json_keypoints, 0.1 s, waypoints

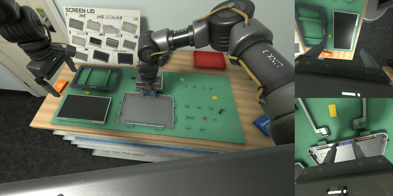R 508 -64 41, 0 0 -100, -23 -97 0, 49. L 477 249 234, 0 0 -100, -94 34 0, 110. Base. Head -7 58. Camera 119 -9 627, 53 -7 -85, -13 -99 0
{"right": {"points": [507.5, -63.5, 161.0, 515.6, -30.1, 41.0, 499.7, -97.4, 41.1]}, "left": {"points": [477.0, 249.9, 354.0, 415.5, 271.7, 234.2, 537.7, 227.2, 233.9]}, "base": [0.0, 0.0, 0.000], "head": [-0.126, 1.007]}

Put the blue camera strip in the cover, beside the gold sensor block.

{"right": {"points": [505.9, -63.3, 155.0, 512.9, -32.2, 35.0, 498.3, -94.8, 35.1]}, "left": {"points": [476.7, 249.4, 353.9, 415.2, 271.2, 234.0, 537.3, 226.7, 233.8]}, "head": [-0.123, 1.007]}
